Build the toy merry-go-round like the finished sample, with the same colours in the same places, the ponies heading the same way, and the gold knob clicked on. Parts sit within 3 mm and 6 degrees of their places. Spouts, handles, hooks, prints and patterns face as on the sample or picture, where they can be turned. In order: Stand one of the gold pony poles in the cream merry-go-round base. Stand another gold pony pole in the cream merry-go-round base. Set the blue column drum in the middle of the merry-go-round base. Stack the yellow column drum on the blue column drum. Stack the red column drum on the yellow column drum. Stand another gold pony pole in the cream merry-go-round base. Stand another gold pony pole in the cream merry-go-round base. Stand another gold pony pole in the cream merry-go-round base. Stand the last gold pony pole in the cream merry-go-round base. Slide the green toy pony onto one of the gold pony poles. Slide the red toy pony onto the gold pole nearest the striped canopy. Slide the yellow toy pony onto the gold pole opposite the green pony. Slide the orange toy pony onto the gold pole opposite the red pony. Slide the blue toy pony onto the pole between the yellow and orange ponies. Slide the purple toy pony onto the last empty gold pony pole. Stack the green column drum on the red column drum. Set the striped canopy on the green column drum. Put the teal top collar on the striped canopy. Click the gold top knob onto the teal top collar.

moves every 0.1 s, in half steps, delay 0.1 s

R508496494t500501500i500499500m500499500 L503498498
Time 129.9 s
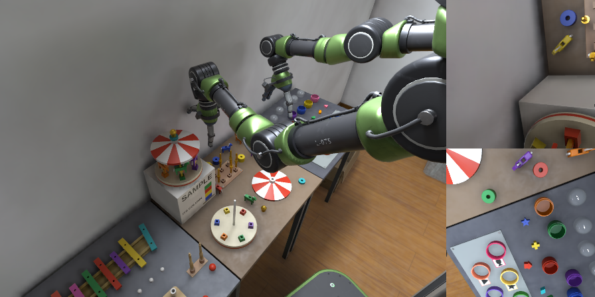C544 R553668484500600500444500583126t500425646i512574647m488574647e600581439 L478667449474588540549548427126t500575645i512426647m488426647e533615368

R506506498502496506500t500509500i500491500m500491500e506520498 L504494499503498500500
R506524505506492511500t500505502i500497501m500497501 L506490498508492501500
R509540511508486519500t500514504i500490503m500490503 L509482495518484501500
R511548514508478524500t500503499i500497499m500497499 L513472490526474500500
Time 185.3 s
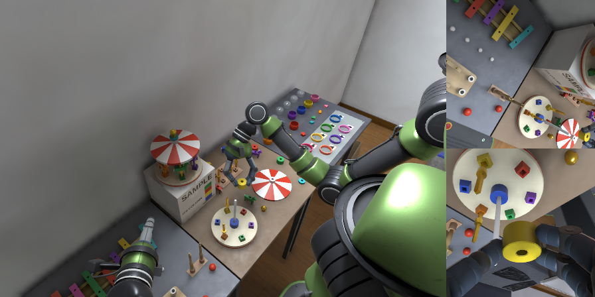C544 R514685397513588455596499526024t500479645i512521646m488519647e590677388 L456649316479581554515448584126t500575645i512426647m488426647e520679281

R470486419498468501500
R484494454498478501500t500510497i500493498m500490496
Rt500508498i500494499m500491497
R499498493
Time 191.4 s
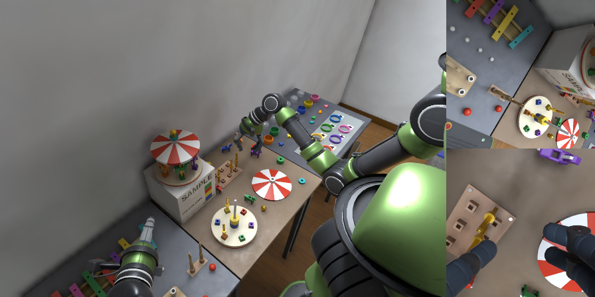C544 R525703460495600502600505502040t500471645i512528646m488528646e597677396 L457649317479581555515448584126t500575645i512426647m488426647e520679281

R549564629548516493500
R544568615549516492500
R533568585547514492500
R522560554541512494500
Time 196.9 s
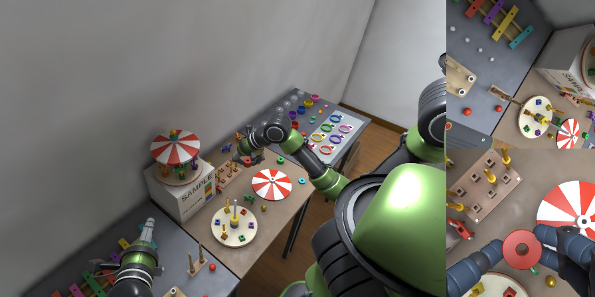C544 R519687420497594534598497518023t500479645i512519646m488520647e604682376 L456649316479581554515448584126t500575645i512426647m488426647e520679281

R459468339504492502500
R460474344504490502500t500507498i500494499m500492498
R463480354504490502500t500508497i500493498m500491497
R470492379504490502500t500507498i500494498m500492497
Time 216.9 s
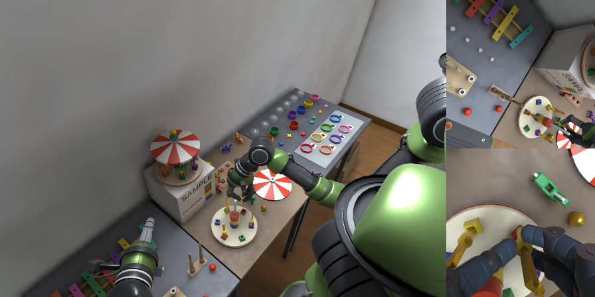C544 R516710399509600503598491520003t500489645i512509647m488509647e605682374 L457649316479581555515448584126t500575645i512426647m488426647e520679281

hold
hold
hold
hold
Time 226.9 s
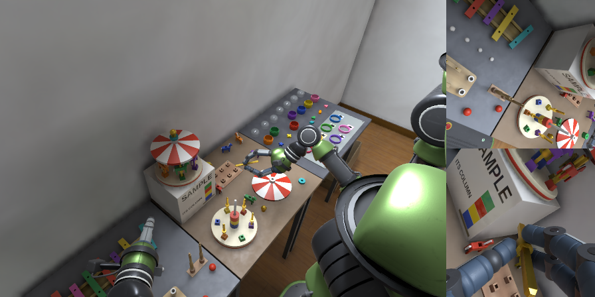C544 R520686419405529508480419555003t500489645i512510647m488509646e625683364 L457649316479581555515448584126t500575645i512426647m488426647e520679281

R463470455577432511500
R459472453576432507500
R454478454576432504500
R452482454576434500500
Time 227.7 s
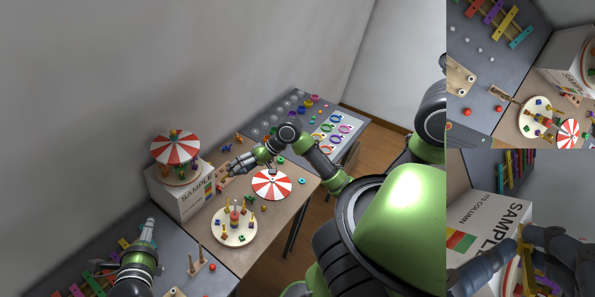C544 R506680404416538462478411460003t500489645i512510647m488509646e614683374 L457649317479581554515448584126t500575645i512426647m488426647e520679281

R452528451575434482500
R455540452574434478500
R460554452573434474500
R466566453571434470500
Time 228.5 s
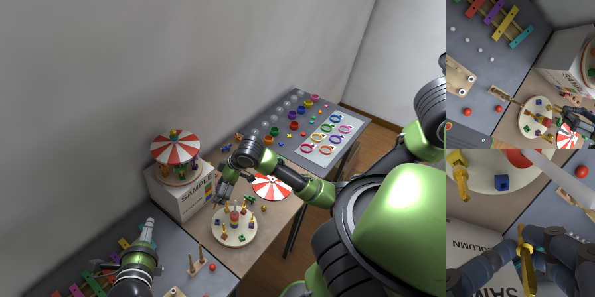C544 R494701388469590470518474405003t500489645i512510647m488509646e593680374 L456649316479581554515448584126t500575645i512426647m488426647e520679281

R496566478551454465500
R499544486539464472500
R502524493525478483500
hold
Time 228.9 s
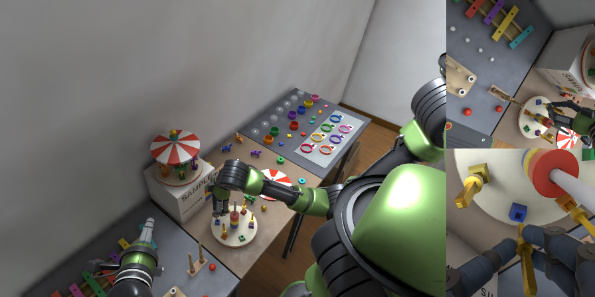C544 R494710386488598487535492407003t500489645i512510647m488509646e589678371 L456649316479581554515448584126t500575645i512426647m488426647e520679281

hold
R503500500502498499500
hold
hold
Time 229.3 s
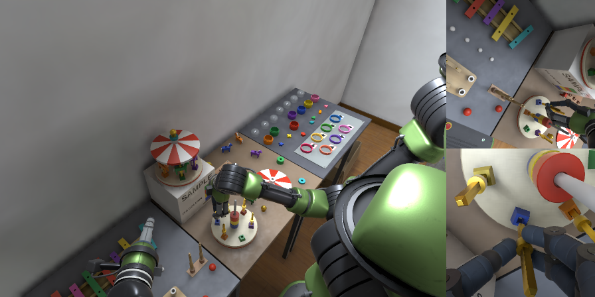C544 R494711386491599490538494408003t500489645i512510647m488509646e589678371 L457649316479581555515448584126t500575645i512426647m488426647e520679281

R502502499500496500500
R502504499500494500500
R502508499498490501500
R502510499498490501500
R503514500
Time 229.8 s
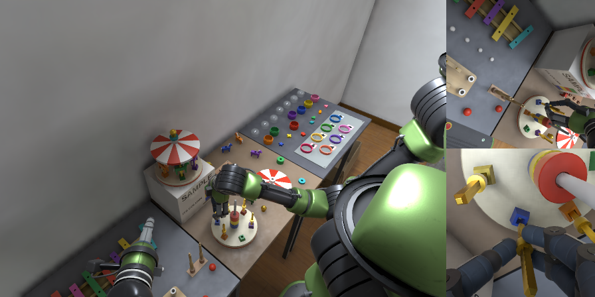C544 R494712386492599490541494409003t500489645i512510647m488509646e589678371 L456649316479581555515448584126t500575645i512426647m488426647e520679281

R503518500
R503520500
R502520499
R502518499
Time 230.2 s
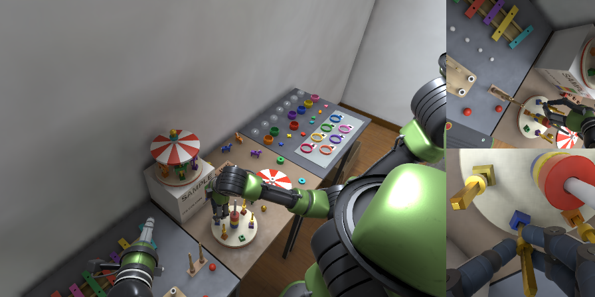C544 R494715386492599489543494410003t500489645i512510647m488509646e590679371 L456649316479581555515448584126t500575645i512426647m488426647e520679281

R503518500
R503514500
hold
hold
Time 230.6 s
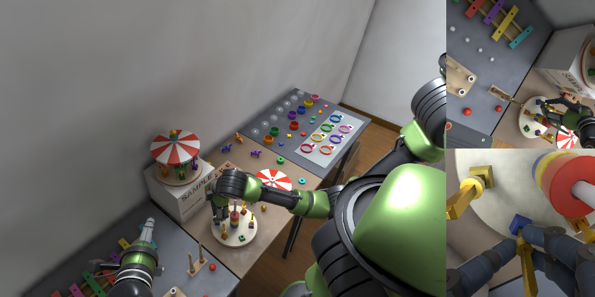C544 R494717386492599489543494410003t500489645i512510647m488509646e590679371 L456649316479581555515448584126t500575645i512426647m488426647e520679281

hold
Rt500504498i500496498m500497499
Rt500500501i500499500m500500501
Rt500498500i500502500m500502500
Rt500497500i500503500m500503500
Rt500496499i500504500m500504499
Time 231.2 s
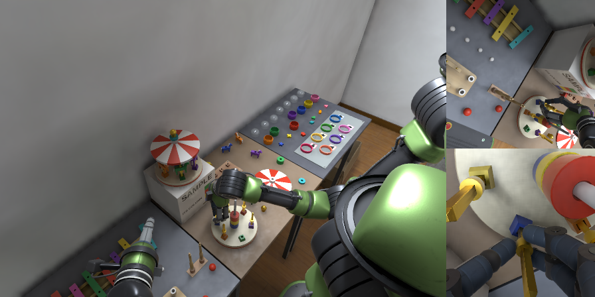C544 R494717386492599489543494410006t500488646i512511647m488510647e590679371 L456649316479581555515448584126t500575645i512426647m488426647e520679281

Rt500493500i500508500m500508500
hold
Ri500505500
Ri500502500m500502500
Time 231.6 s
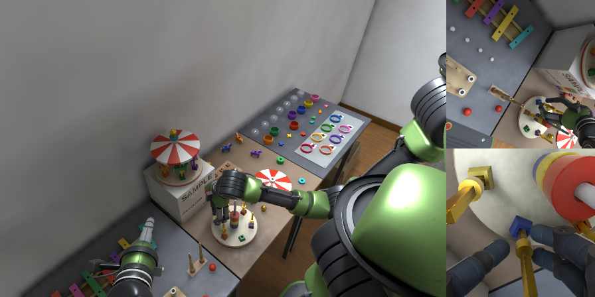C544 R494718386492599489543494410019t500481646i512518647m488517646e591679371 L456649316479581555515448584126t500575645i512426647m488426647e520679281

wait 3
R503474500
R503448500
R501418502
R502402503
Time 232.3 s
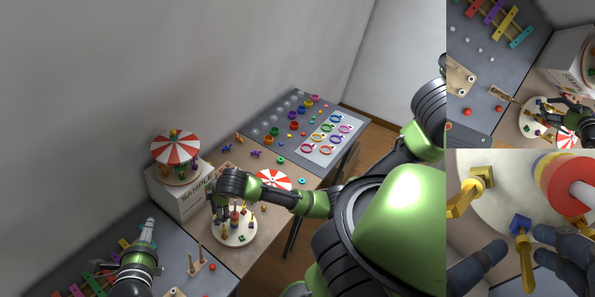C544 R494715386491599489543494410021t500480646i512519647m488518646e590679371 L456649316479581555515448584126t500575645i512426647m488426647e520679281

R508402519496502501500
R515414539491504502500
R528432575488504501500
R535446607486506501500
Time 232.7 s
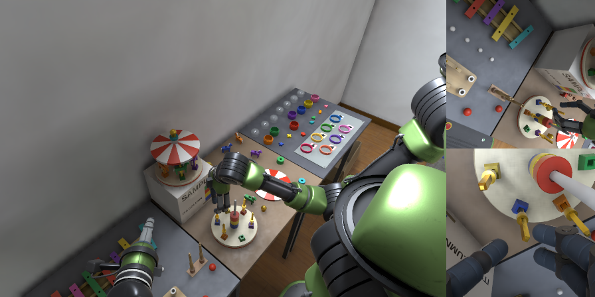C544 R495699389491599487542492410021t500480646i512519647m488518646e586677373 L456649316479581555515448584126t500575645i512426647m488426647e520679281

R539462635487506503500
R535478650487506503500
R526494657490506503500
R513506660494508502500
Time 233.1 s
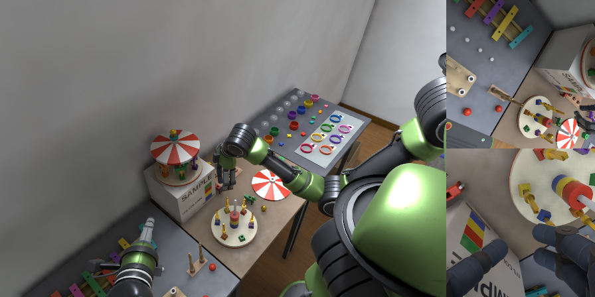C544 R499693406489597480540486409021t500480646i512519647m488518646e586677379 L456649316479581555515448584126t500575645i512426647m488426647e520679281

R489518653500508503500
R468528639504510502500
R444538614510510503500
R429544588514510502500
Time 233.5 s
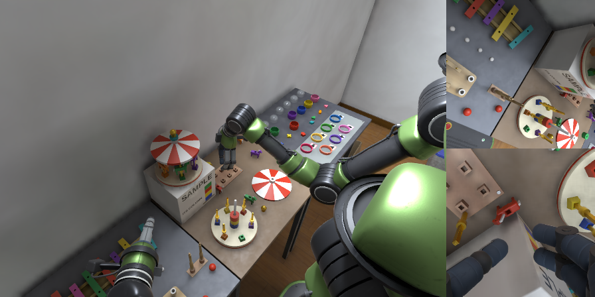C544 R499695430488597478536484408021t500480646i512519647m488518646e582673389 L456649316479581555515448584126t500575645i512426647m488426647e520679281

R433548557516510501500
R447544536514508502500
R468530517511506501500
R485516507
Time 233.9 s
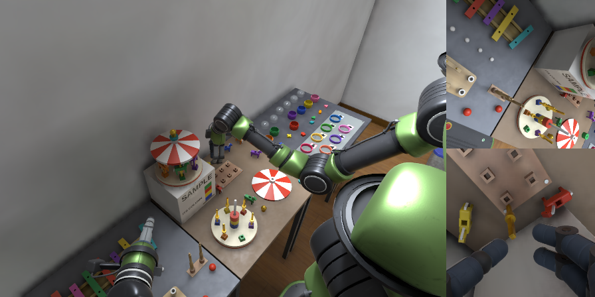C544 R488703443487598485531490406021t500480646i512519647m488518646e575668394 L456649317479581554515448584126t500575645i512426647m488426647e520679281

hold
hold
R502500499
hold
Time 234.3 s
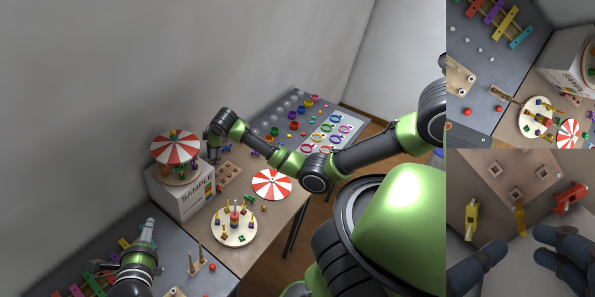C544 R486705443486598488530493405021t500480646i512519647m488518646e574668394 L456649316479581555515448584126t500575645i512426647m488426647e520679281

hold
hold
R503520500
R503544500498502501500
R503566500
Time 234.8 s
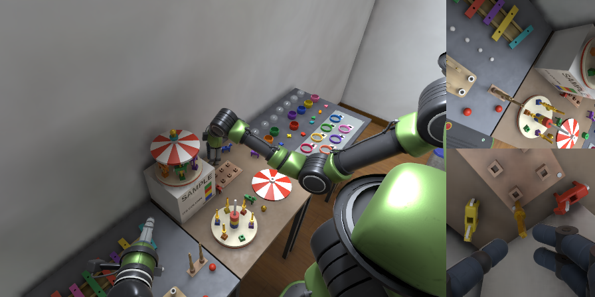C544 R486707443486598488530493405021t500480646i512519647m488518646e574668393 L456649316479581555515448584126t500575645i512426647m488426647e520679281

R503574500
R503566500
R504552499
R503532498
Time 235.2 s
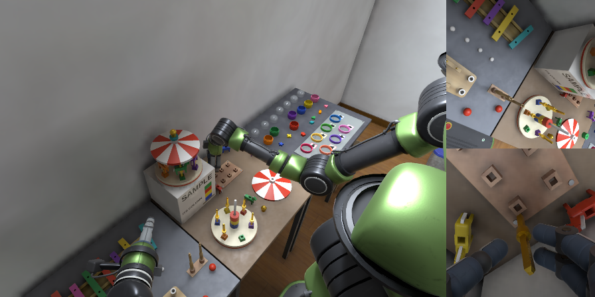C544 R486717443486598488529492405021t500480646i512519647m488518646e575669393 L456649316479581555515448584126t500575645i512426647m488426647e520679281

hold
hold
Rt500505500i500496500m500496500
Ri500495500m500495500
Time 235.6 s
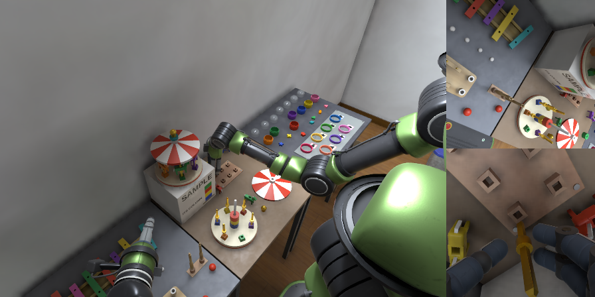C544 R486720443485598488529493405021t500480646i512519647m488518646e576669393 L456649316479581555515448584126t500575645i512426647m488426647e520679281

Rt500505500i500495500
Rt500505500i500495500m500495500
Rt500505500i500495500m500495500
Rt500505500i500495500m500495500
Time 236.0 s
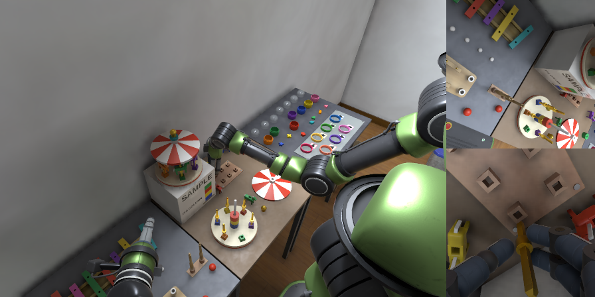C544 R486720443485598488529493405010t500487646i512513647m488513647e576669393 L456649316479581555515448584126t500575645i512426647m488426647e520679281

Ri500494500m500495500
Rt500502499i500498499m500499499
Rt500506497i500496498m500497498
Rt500509496i500495497m500495497
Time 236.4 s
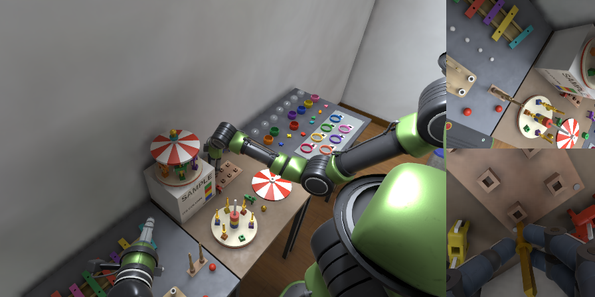C544 R486720443485598488529493405006t500488646i512511647m488511647e576669393 L456649316479581555515448584126t500575645i512426647m488426647e520679281

Rt500509496i500493497m500494498
hold
Rm500493498
hold
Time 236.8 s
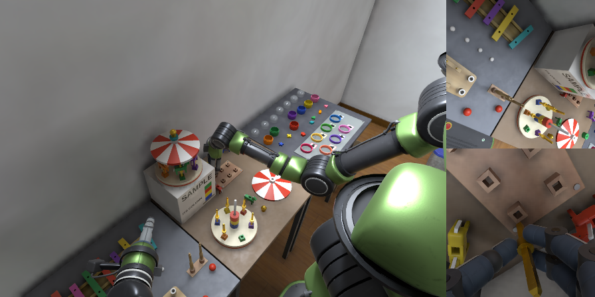C544 R486720443485598488529493405003t500490645i512511647m488510646e576669393 L456649316479581555515448584126t500575645i512426647m488426647e520679281

hold
R501484502
R504466502
R511442501498500501500
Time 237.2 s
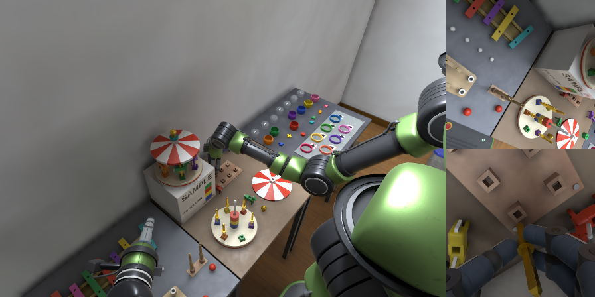C544 R486719443485598488529493405003t500490645i512511647m488510646e576669393 L456649316479581555515448584126t500575645i512426647m488426647e520679281

R523426497497500502500
R547414492492502506500
R571406483489504509500
R591406470485506509500
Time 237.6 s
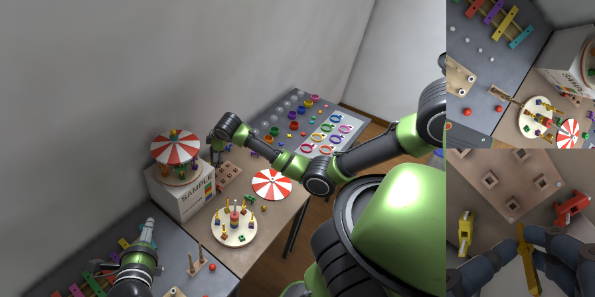C544 R490708443483598486529491405003t500490645i512511647m488510646e577670393 L456649316479581555515448584126t500575645i512426647m488426647e520679281

R601408454483508511500
R600414430480508510500
R592420406479510512500
R574436380479512509500
